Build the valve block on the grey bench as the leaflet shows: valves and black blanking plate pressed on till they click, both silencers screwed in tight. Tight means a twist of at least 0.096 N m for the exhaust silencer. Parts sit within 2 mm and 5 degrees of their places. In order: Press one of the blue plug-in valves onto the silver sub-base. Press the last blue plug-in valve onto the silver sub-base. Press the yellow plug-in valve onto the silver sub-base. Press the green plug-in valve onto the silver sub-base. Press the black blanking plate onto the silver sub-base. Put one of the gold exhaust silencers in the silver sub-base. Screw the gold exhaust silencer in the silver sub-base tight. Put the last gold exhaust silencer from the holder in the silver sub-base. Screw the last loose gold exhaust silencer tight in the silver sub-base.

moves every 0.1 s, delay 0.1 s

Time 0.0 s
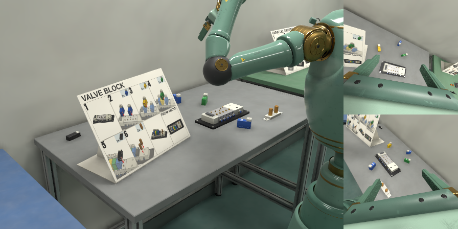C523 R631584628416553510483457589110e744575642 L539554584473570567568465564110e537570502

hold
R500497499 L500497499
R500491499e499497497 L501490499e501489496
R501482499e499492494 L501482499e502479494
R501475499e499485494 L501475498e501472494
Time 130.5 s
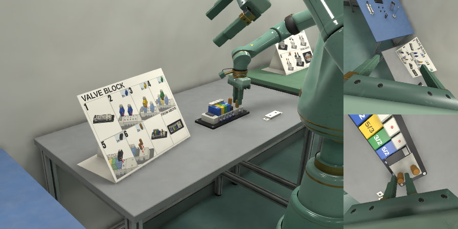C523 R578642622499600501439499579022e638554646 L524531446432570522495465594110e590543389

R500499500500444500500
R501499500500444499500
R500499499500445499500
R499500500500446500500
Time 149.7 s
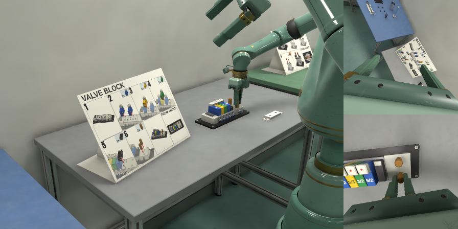C523 R578643622500600500577500564016e642562643 L524531446432570522495465594110e590543389

R500499501501554500500
R500499501501553500500
R500499501500554500500
R501499501500554500500
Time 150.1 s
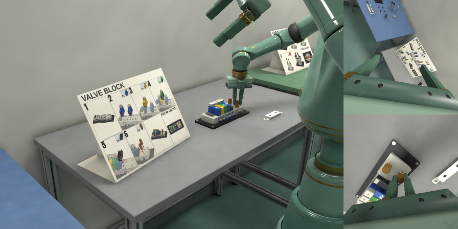C523 R577643622500600500598500481017e644566642 L524531446432570522495465594110e590543389

R501499500500554500500
R500500499500551500500
R500500499500533500500
hold
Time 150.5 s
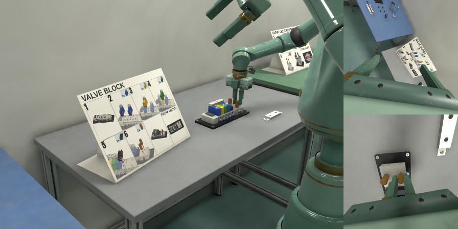C523 R578643622500600500566500425017e646570640 L524531446432570522495465594110e590543389

hold
R500500500500501500500
hold
hold
R500500500500515500500
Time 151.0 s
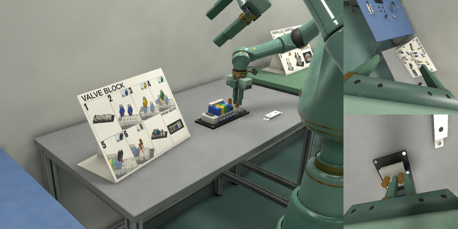C523 R578643622500600500565500424016e646570640 L524531446432570522495465594110e590543389

R500500500500531500500
R500500500500538500500e502505497
R500500500500536500500
R500500500500523500500
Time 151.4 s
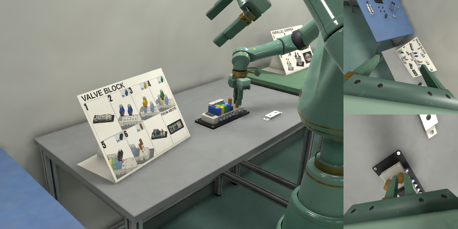C523 R578643622500600500523500403017e647572638 L524531446432570522495465594110e590543389

hold
hold
hold
R501500500500501500520
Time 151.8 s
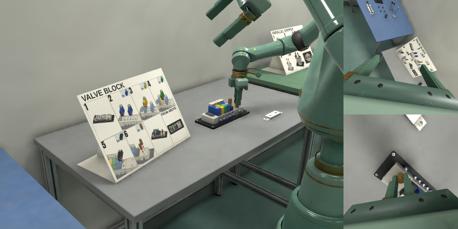C523 R577643622500600500516500401016e647572638 L524531446432570522495465594110e590543389

hold
hold
hold
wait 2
R500483500
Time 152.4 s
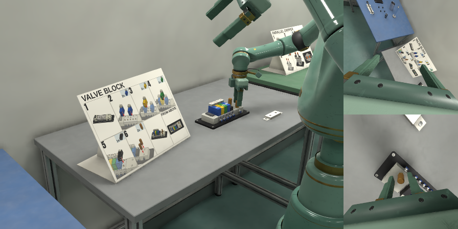C523 R578643622500600500515500401036e647572638 L524531446432570522495465594110e590543389

R500466500
R504455499501500504500
R510455497502500508500
R522458496502500510500
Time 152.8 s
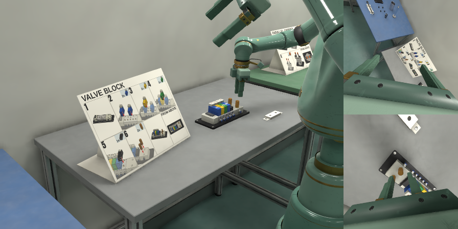C523 R579626621494600502515503401036e652565643 L524531446432570522495465594110e590543389

R531465494502500510500
R534474493501499508500e542475510
R533483493501499507500e542488501
R531488493501500507500e544499493
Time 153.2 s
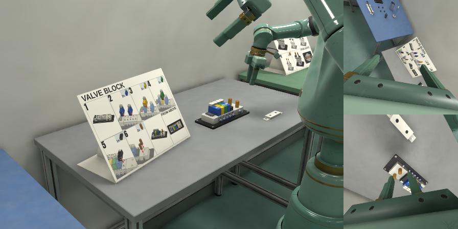C523 R594614618480598504515507401036e669556647 L524531446432570523495465594110e590543389

R528492494501500508500e544504488
R524495495502500508500e542504486
R516498498502500505500e527503490
hold
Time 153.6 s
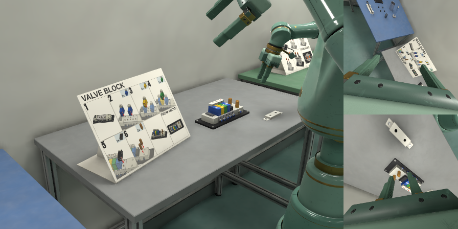C523 R602612617471595506514510402036e685557642 L525531446432570523495465594110e590543389

hold
hold
hold
hold
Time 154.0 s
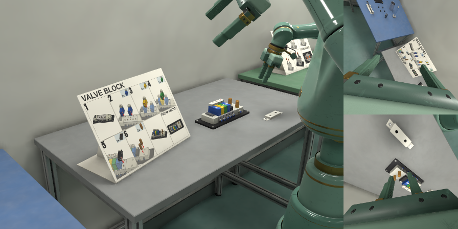C523 R602612617471595506514510402036e685557642 L524531446432570522495465594110e590543389

hold
hold
hold
hold
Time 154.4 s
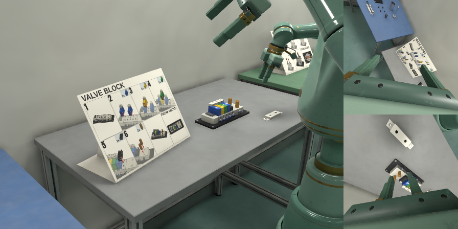C523 R602612617471595506514510402036e685557642 L524531446432570522495465594110e590543389

hold
hold
hold
hold
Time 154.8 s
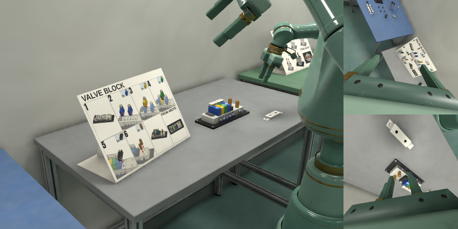C523 R602612617471595506514510402036e685557642 L524531446432570522495465594110e590543389

done
